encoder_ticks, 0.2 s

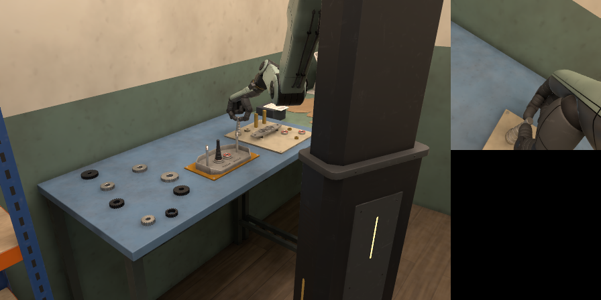R joints 22 29 65 32 -74 -47, 705 -114 64, -6 12 -99, 91 42 0, 0, tips 22 41 128, 25 67 131, 8 52 81, -13 48 73. Torso joints 778. Base. Camera -642 552 593, 83 -37 -40, -42 -91 -2
2294,2381,2791,2413,1202,1513,0,22,41,128,25,67,131,8,52,81,-13,48,73,778,0,0,2048

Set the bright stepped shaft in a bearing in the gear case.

2293,2381,2801,2410,1194,1518,0,23,48,125,26,60,127,8,52,78,-13,49,70,778,0,0,2048
